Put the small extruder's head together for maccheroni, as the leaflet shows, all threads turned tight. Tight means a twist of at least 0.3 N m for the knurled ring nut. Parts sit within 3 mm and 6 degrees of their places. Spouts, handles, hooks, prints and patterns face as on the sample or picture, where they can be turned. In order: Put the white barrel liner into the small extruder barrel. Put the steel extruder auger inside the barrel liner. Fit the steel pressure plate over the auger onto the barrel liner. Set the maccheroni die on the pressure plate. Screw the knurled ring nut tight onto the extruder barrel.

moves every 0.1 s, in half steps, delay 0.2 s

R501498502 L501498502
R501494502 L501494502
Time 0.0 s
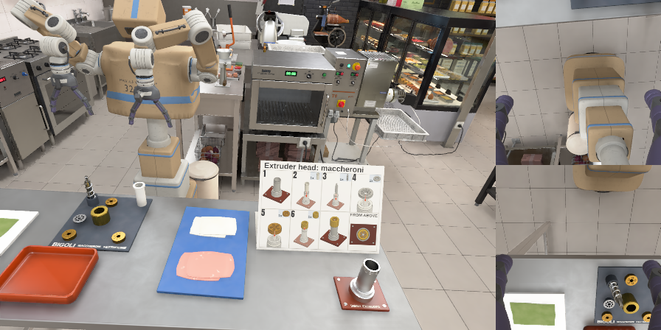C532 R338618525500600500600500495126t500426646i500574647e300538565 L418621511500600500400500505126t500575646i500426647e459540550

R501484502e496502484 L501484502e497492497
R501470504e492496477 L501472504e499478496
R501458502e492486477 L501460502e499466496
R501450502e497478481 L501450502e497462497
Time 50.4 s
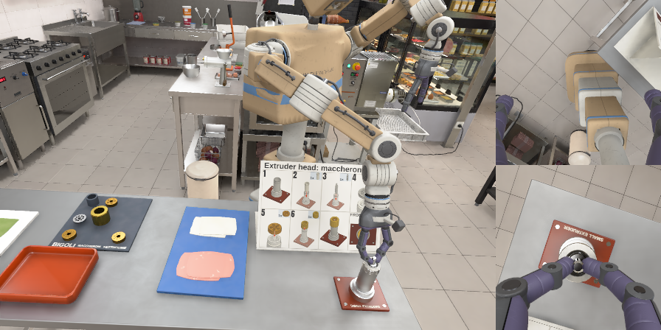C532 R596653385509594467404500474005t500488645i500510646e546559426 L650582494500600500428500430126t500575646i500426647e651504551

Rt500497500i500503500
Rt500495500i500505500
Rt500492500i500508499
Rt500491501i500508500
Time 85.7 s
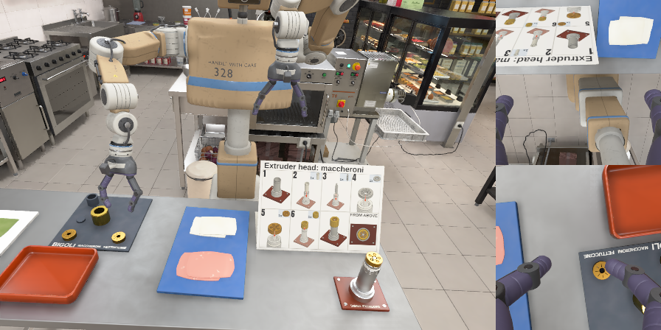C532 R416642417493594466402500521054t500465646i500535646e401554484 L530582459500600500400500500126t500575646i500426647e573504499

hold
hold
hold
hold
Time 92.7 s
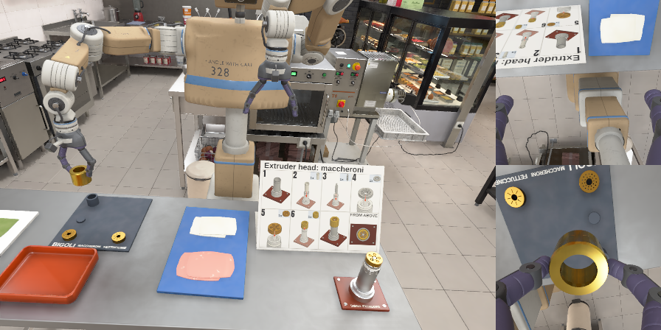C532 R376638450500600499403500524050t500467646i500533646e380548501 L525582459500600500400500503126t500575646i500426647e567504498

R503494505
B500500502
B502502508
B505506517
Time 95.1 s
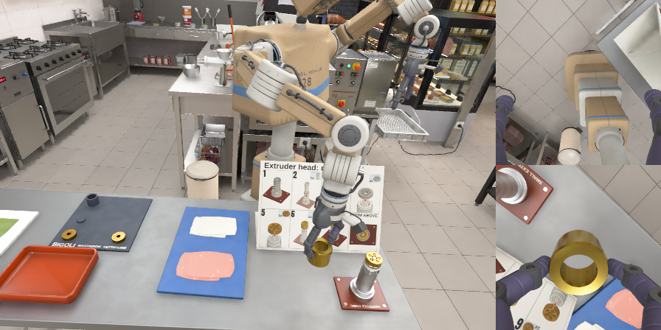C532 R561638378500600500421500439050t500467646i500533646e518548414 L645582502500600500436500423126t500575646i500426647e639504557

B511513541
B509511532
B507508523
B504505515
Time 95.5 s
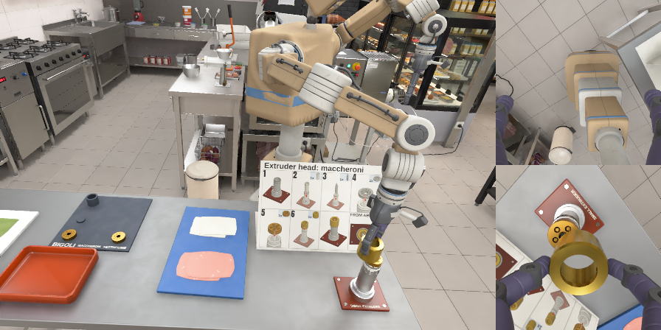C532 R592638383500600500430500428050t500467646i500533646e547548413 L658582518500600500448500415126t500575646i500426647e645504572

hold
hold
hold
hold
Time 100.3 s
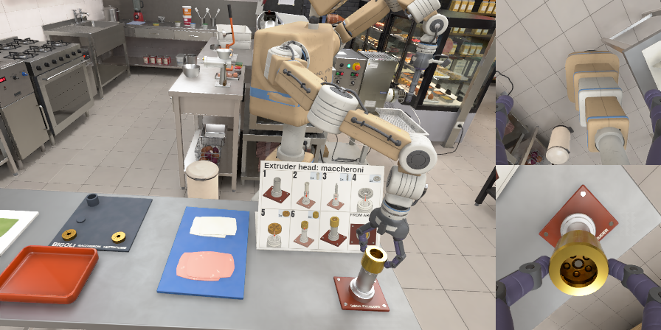C532 R596649384500600500557500418050t500467646i500533646e554560413 L661582522500600500451500413126t500575646i500426647e646504577

R496498505500604500500
R496498505500568500500
hold
hold
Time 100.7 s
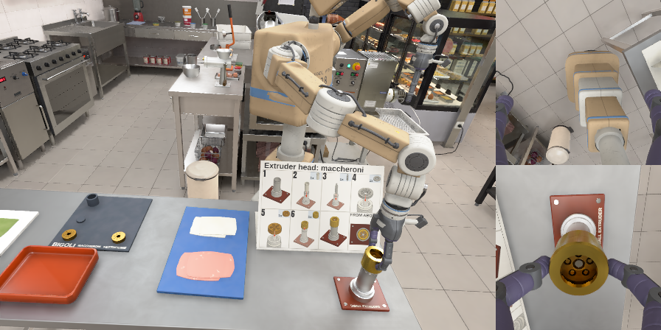C532 R596649384500600500484500401050t500467646i500533646e554562413 L661582522500600500451500413126t500575646i500426647e647504577

hold
R497500503t500508499i500487498
R497500503500496500500t500499500i500499500
R496498505500490500500t500498500i500502500
R496498505500478500500t500496500i500504500
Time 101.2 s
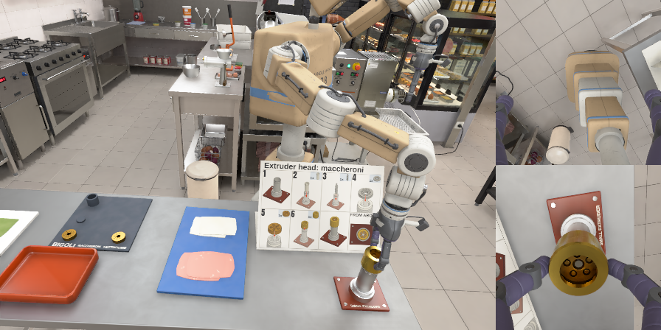C532 R596650384501600500480500402051t500466646i500533646e554562413 L661582522500600500451500413126t500575646i500426647e646504577

R498498506498446499500t500494500i500506500
R499496504498412499500i500506500e511488499
R498496506499396502500i500504500
R498494506499394502500t500499500i500501500
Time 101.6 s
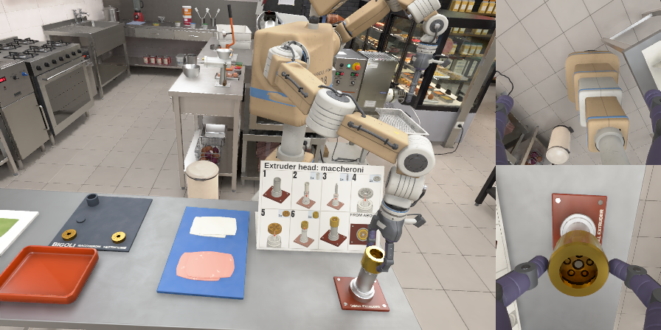C532 R596650384501600499508499400061t500461646i500538646e554562413 L661582522500600500451500413126t500575646i500426647e646504577

R499494504500394500500
R497496503500394500500
R497496503498394499500e508484500
R498496506498394499500
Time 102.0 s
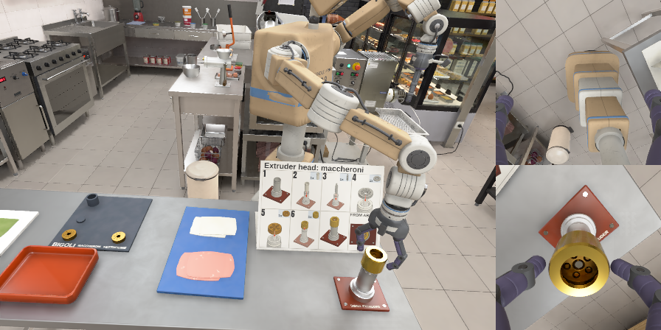C532 R596650384500600500576500435065t500459646i500540646e554559413 L661582522500600500451500413126t500575646i500426647e647504577

R498496506500394500500
R498498506499396502500
R499496504499392502500
R499496504499394502500
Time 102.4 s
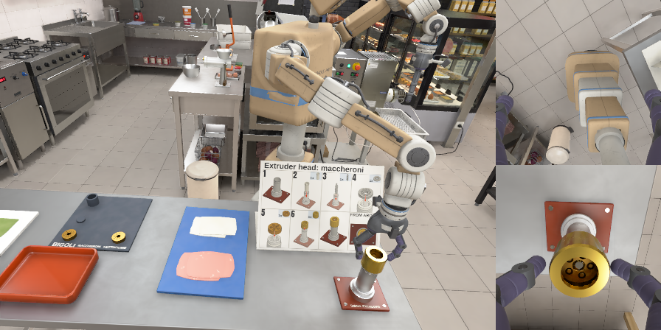C532 R596650384501600500600499508065t500459646i500540646e554556412 L661582522500600500451500413126t500575646i500426647e647503577

R497494503498394499500
R497496503498396499500e502504499
R496496505500392500500
R496496505499394502500e510506501
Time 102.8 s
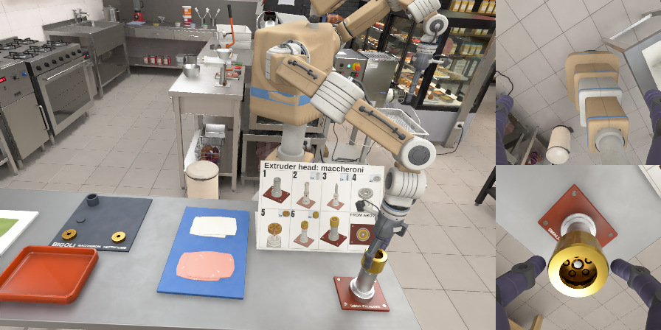C532 R596650384500600499565500576065t500459646i500540646e555553413 L661582522500600500451500413126t500575646i500426647e647503577

R499494504499394502500
R499498504499396502500e512506503
R499496504500396500500 Le500502494
R497496503500394500500e506508502
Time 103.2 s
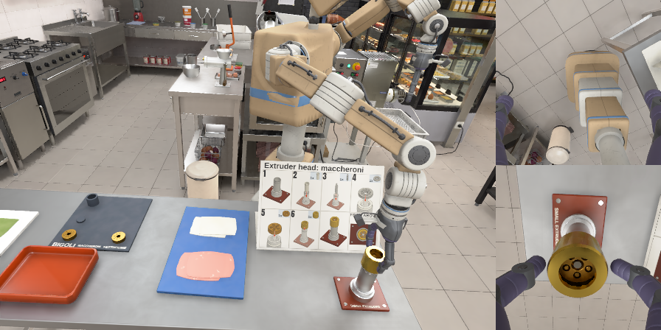C532 R596650384500600500492500600065t500459646i500540646e555554413 L661582522500600500451500413126t500575646i500426647e646504577

R499494504498392499500 Le504498493
R495500505498394501500e504512501
R501492504500394500500
R496500505499396502500e510508501
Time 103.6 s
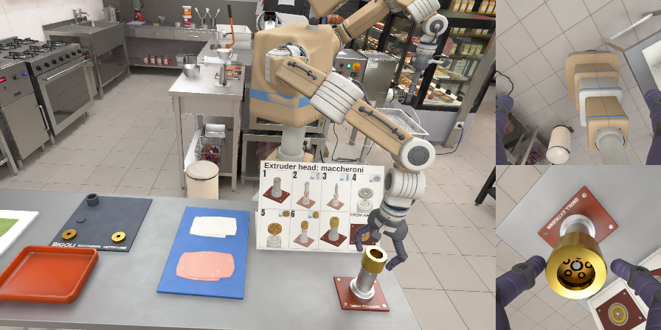C532 R596650384500600499424501565065t500459646i500540646e555554413 L661582522500600500451500413126t500575646i500426647e646504577

R499496504500392500500
R497496503500392500500e508504500
R499494504500394500500
R497496503498396499500e504506499
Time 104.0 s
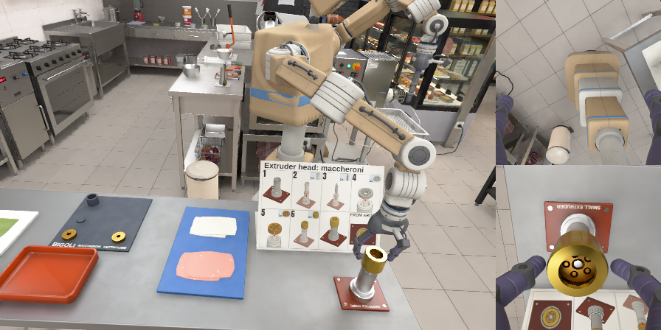C532 R596650384500600500400500492065t500459646i500540646e556554413 L661582522500600500451500413126t500575646i500426647e647504577

R499496504498396499500
R496498505499402502500
R498496506499436502500
R499494504
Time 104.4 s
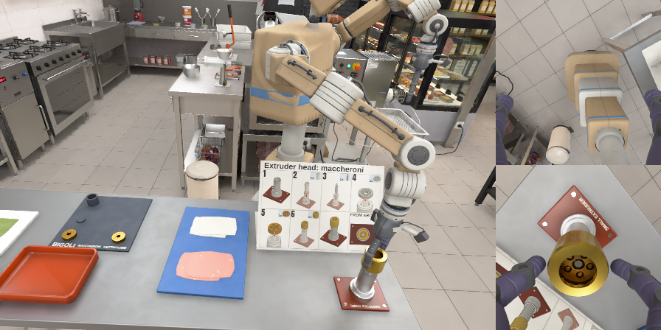C532 R596650384500600499434500425065t500459646i500540646e555553413 L661582522500600500451500413126t500575646i500426647e647504577

hold
R497496503501500498500
hold
hold
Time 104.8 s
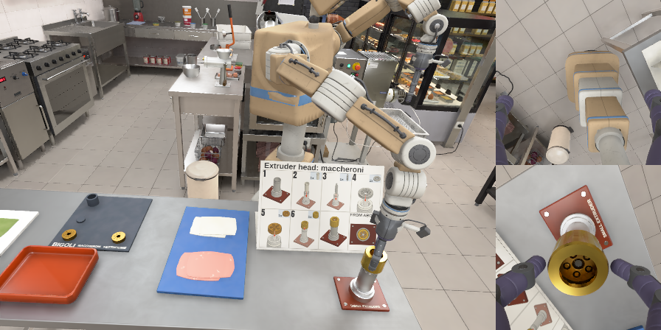C532 R596650384500600499449499414065t500459646i500540646e556552413 L661582522500600500451500413126t500575646i500426647e647504577

hold
hold
R501498504
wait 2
R499496504
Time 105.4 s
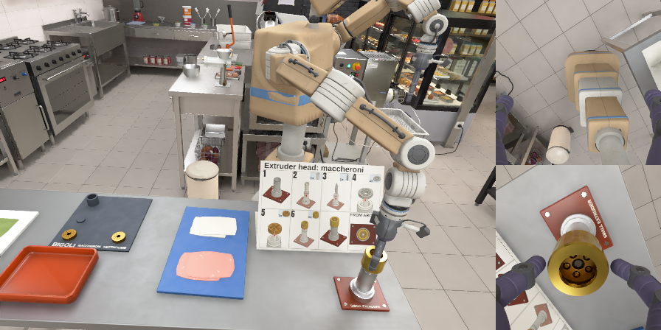C532 R596650384501600500450500414065t500459646i500540646e556552413 L661582522500600500451500413126t500575646i500426647e647504577

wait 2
Rt500505500i500495500
R499496504500502500500
R499496504500508500500t500505500i500495500
R498496506500520500500t500505500i500495500
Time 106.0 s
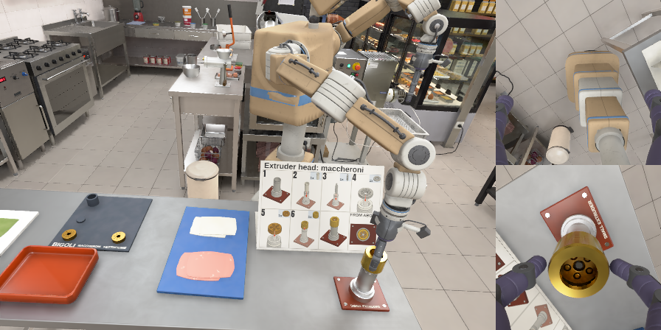C532 R596650384501600500449500414061t500461646i500538646e556552413 L661582522500600500451500413126t500575646i500426647e647504577

R499496504500554500500t500505500i500495500
R497496503500590500500t500505500i500500501
R496496505500608500500t500503499i500494499
R496496505500614500500t500508498i500485497
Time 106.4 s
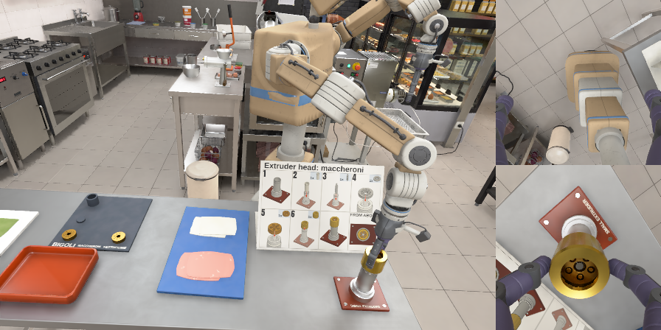C532 R596650384501600500427500431053t500466646i500536647e556553413 L661582522500600500451500413126t500575646i500426647e647504577

R496498505500612500500t500514497i500475494
R496498505500612500500t500515497i500476494
R498496506500612500500t500516496i500476494
R498496506500614500500i500476494
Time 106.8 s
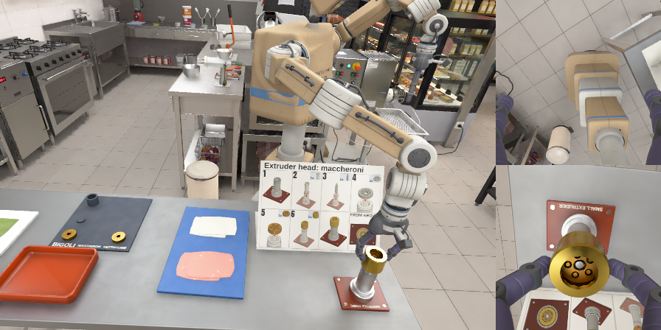C532 R596650384500600499400500507050t500467646i500534646e555557413 L661582522500600500451500413126t500575646i500426647e647504577

R498496506500612500500
R498496506501612498500e506508502
R498496506501612498500
R498496506500614500500e514502504
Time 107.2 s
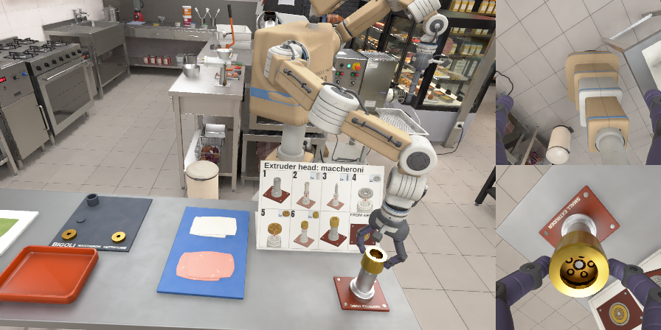C532 R596650384500600499438500578050t500467646i500533646e555560413 L661582522500600500451500413126t500575646i500426647e647504577

R498496506500612500500
R500496506500612500500e511500505
R498496506501614498500
R499496504501612498500e510500503
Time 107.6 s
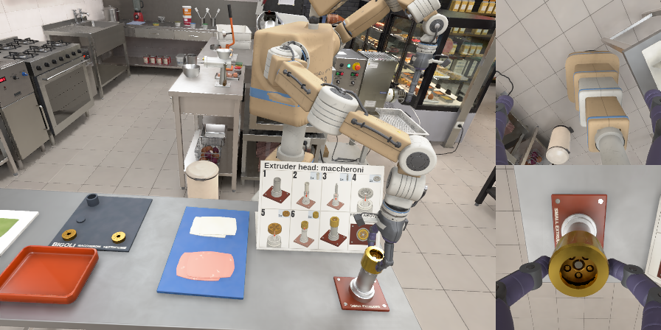C532 R596650384500600499517501599050t500467646i500533646e555561413 L661582522500600500451500413126t500575646i500426647e647504577

R499496504501614498500
R501496504500612500500e512502508
R501496504500612500500
R501496504501612498500e510504503
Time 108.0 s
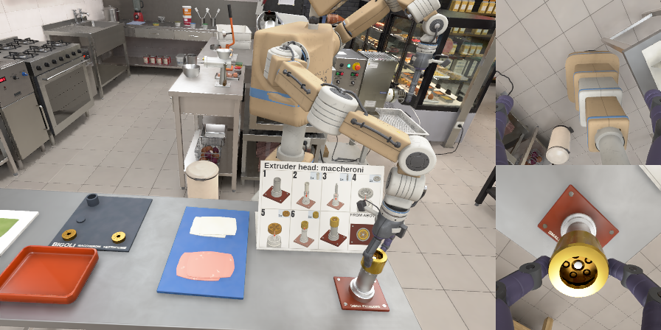C532 R596650384500600499584500554050t500467646i500533646e555561413 L661582522500600500451500413126t500575646i500426647e647504577

R499496504501614498500e505498504
R499496504501614498500
R499496504499614498500e504502499
R499496504499614498500
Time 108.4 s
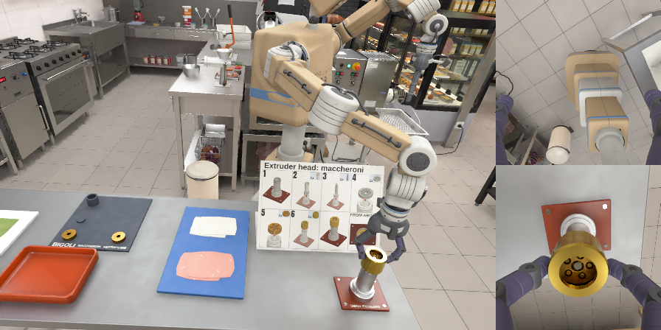C532 R596651384500600500597500475050t500466646i500533646e555561413 L661582522500600500451500413126t500575646i500426647e647504577

R499496504501612498500e508502502
R499496504501614498500
R499496504500614500500
R498496506500606500500
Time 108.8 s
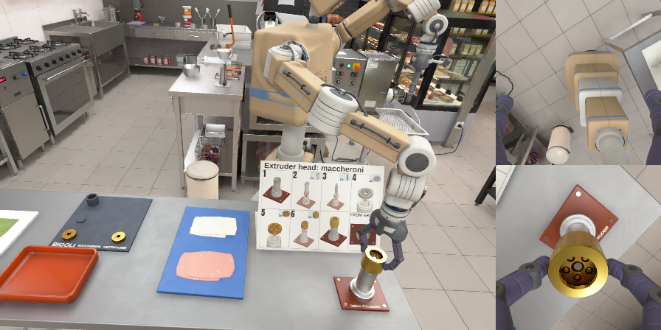C532 R596651384500600500547500412050t500466646i500533646e555561413 L661582522500600500451500413126t500575646i500426647e647504577

R498496506498566499500
R499496504498524499500
hold
hold
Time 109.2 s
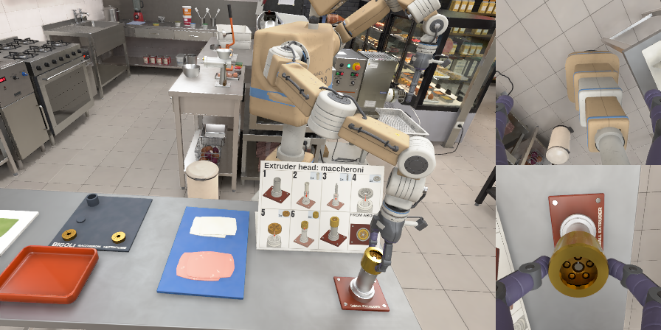C532 R596651384500600499488499401050t500467646i500533646e555563413 L661582522500600500451500413126t500575646i500426647e647504577

Rt500513498i500483496
R499496504500498500500t500504499i500494499
R499496504500490500500t500499500i500501500
R498496506498476499500t500497500i500503500
R498496506498442499500t500495500i500505500
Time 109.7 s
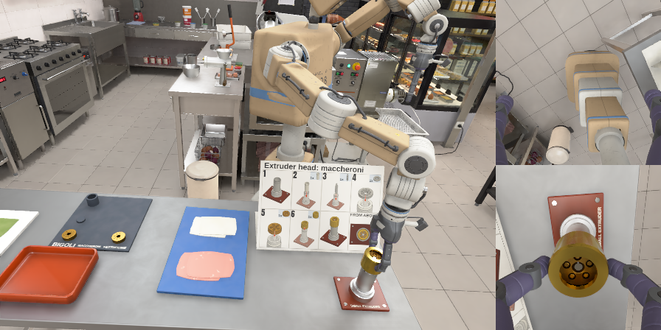C532 R596651384500600500488500401051t500466646i500533647e555563413 L661582522500600500451500413126t500575646i500426647e647504577

R497496503500408500500t500493500i500506500
R497494503500390500500t500496500e508482500
R496496505500390500500i500503500
R496496505499388502500i500501500
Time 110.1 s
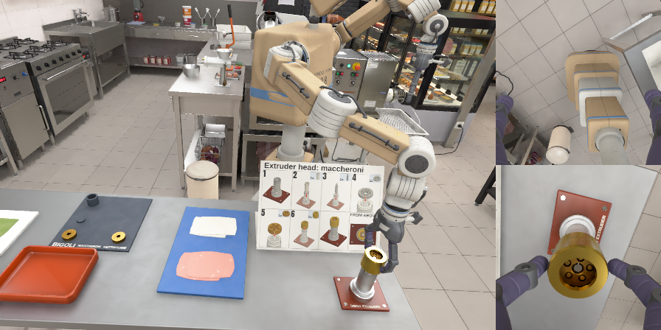C532 R596651384500600499528499404060t500461646i500538647e555563413 L661582522500600500451500413126t500575646i500426647e647504577

R496496505499390502500
R498496506500388500500
R496496505500388500500
R497496503498390499500
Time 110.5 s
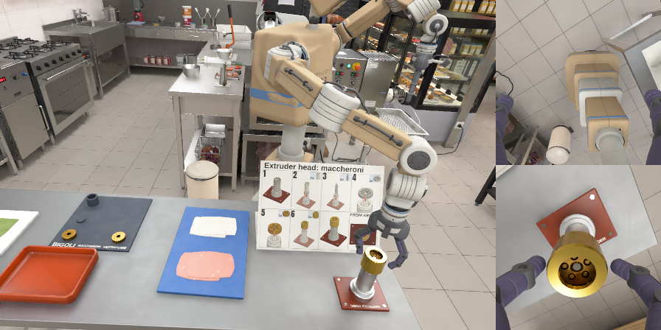C532 R596651384500600500589500454065t500459646i500540647e555559413 L661582522500600500451500413126t500575646i500426647e646504577

R499496504498386499500e512482501
R499496504499386502500
R498494506499388502500
R497496503498390499500e504504499
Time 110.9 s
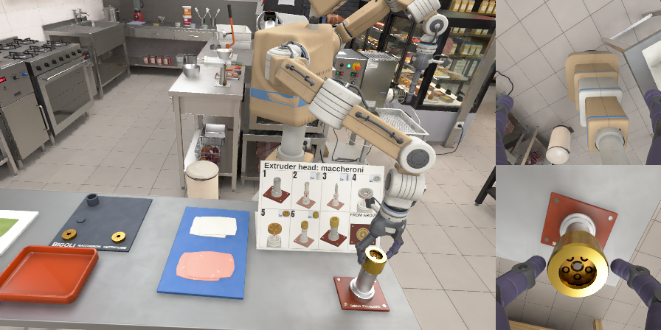C532 R596651384501600499594499535065t500459646i500540647e555556413 L661582522500600500451500413126t500575646i500426647e646504577

R497496503500390500500
R497498503499388502500e511506505
R499496504498388501500
R498496506498388499500e504506499
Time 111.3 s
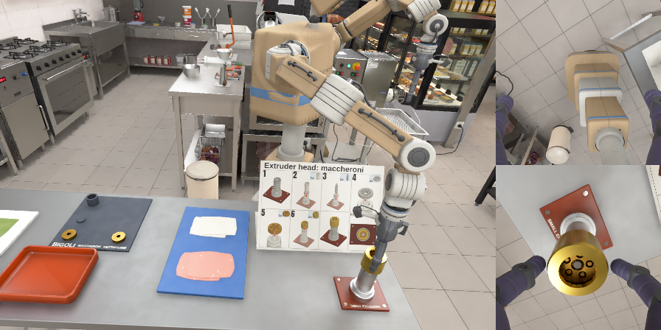C532 R596651384500600500538500592065t500459646i500540647e556554413 L661582522500600500451500413126t500575646i500426647e647504577

R498494506500390500500
R497496503499388502500e511504505
R499496504499388502500
R499496504500388500500e508508502
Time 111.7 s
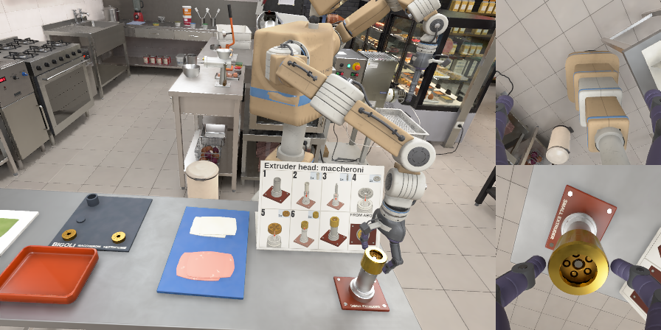C532 R596651384500600500457501591065t500459646i500540647e556554413 L661582522500600500451500413126t500575646i500426647e647503577

R499496504498388499500
R496498505498390499500e504506499
R498496506500388500500
R497496503499390502500e509508505
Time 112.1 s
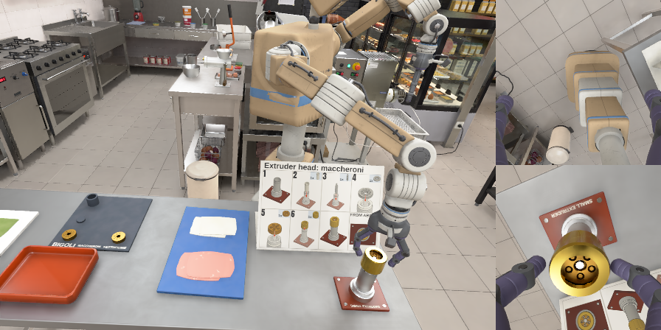C532 R596651384500600499405500530065t500459646i500540647e556554413 L661582522500600500451500413126t500575646i500426647e647504577

R499496504499386502500
R497496503500388500500
R499494504500396500500
R497496503498436499500
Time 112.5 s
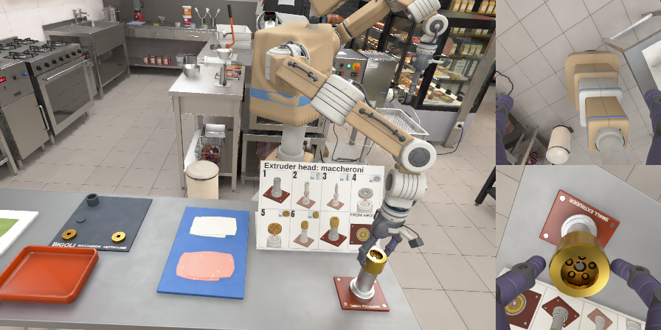C532 R596651384500600500413500450065t500459646i500540647e556554413 L661582522500600500451500413126t500575646i500426647e647504577

R497496503498476499500
R497496503500496500500
hold
hold
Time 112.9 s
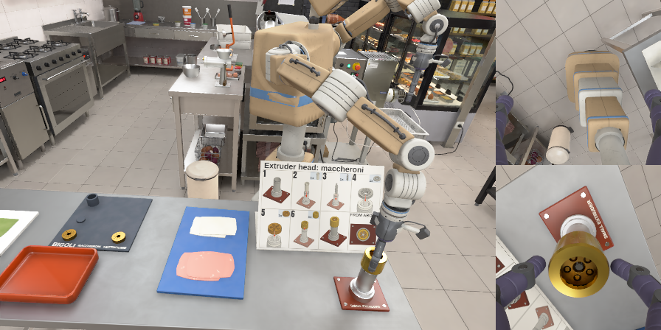C532 R596651384500600499448499415065t500459646i500540647e556552413 L661582522500600500451500413126t500575646i500426647e647504577

R498496506500502500500t500505500i500495500
R498496506500504500500
R499496504500508500500t500505500i500495500
R497496503500518500500t500505500i500495500
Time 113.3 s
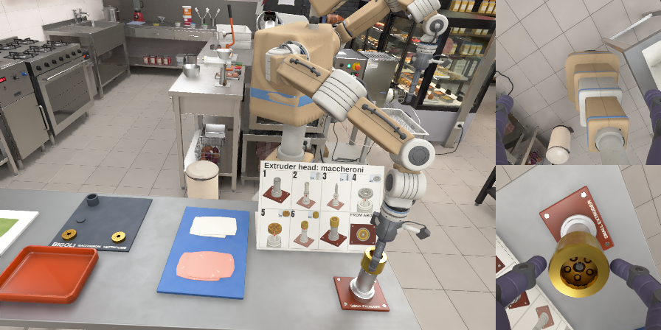C532 R596651384500600500448500415061t500461646i500539647e557552413 L661582522500600500451500413126t500575646i500426647e647504577

R499496504500552500500t500505500i500495500
R497496503500590500500t500500501i500499500
R496498505500610500500t500505499i500490498
R496498505500612500500t500511498i500482496
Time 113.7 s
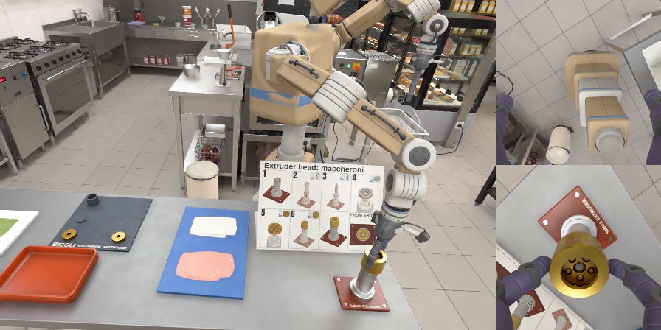C532 R596651384500600500426500432053t500466646i500535647e557553413 L661582522500600500451500413126t500575646i500426647e647504577

R499496504501610498500t500517496i500476494
R499496504499612498500
R499496504500614500500t500517496i500476494
R499496504500612500500
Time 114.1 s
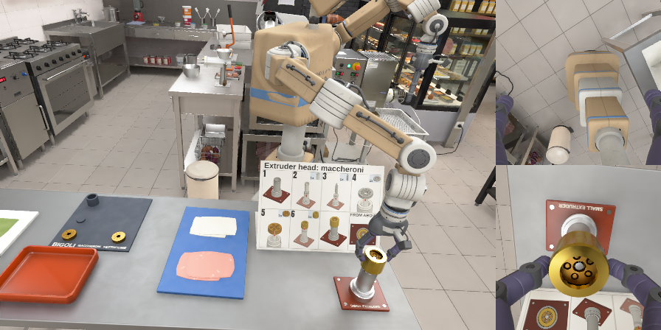C532 R596651384501600500400501508050t500467646i500533646e555557413 L661582522500600500451500413126t500575646i500426647e647504577

R498496506500612500500
R498496506500612500500i500475494
R498496506501612498500e508508502
R498496506501610498500
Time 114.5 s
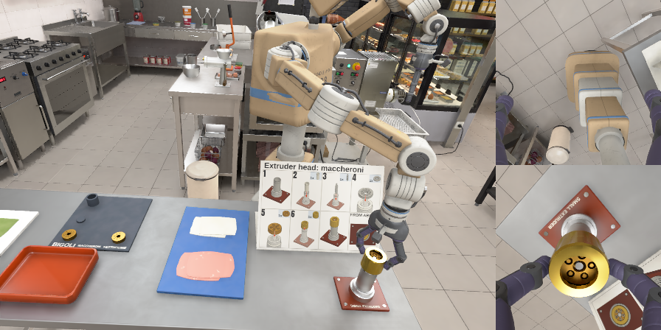C532 R596651384500600499439501579050t500467646i500534646e555560413 L661582522500600500451500413126t500575646i500426647e647504577

R498496506500610500500e511502505
R498496506500610500500
R498496506500612500500e509500505
R498496506501612498500
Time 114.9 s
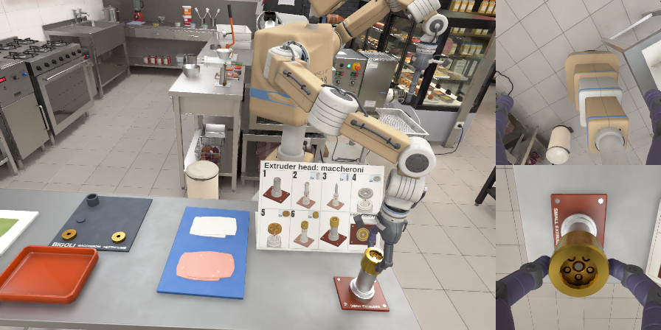C532 R596651384500600499516501599050t500467646i500533646e555561413 L661582522500600500451500413126t500575646i500426647e647504577

R498496506501614498500e510502501
R498496506500614500500
R500496506500612500500e513500506
R499496504501610498500
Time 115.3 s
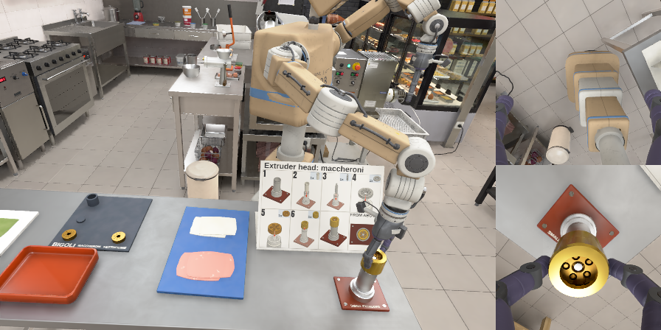C532 R596651384500600500584500555050t500467646i500533647e555562413 L661582522500600500451500413126t500575646i500426647e647504577

R499496504501614498500e505500504
R498496506501614498500e506496500
R499496504500610500500
R499494504500612500500e509504506
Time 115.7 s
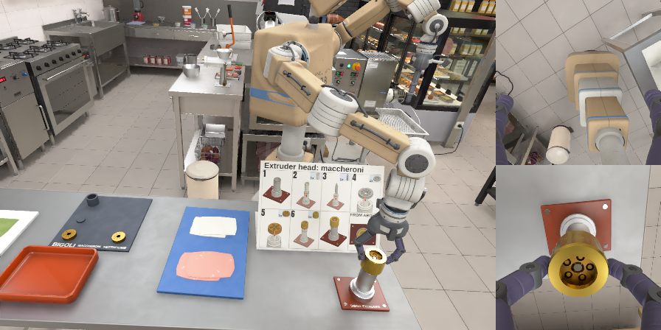C532 R596651384500600500597500476050t500467646i500533647e555562413 L661582522500600500451500413126t500575646i500426647e647504577

R499496504499614498500e506500500
R499496504499612498500
R499496504501612498500
R499496504501604498500
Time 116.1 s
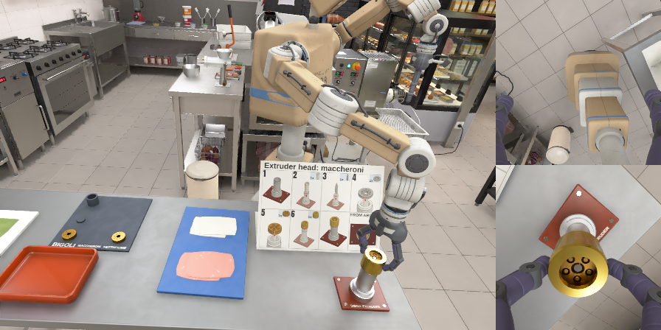C532 R596651384500600499548499412050t500466646i500533647e555561413 L661582522500600500451500413126t500575646i500426647e647504577

R499496504500566500500
hold
hold
hold
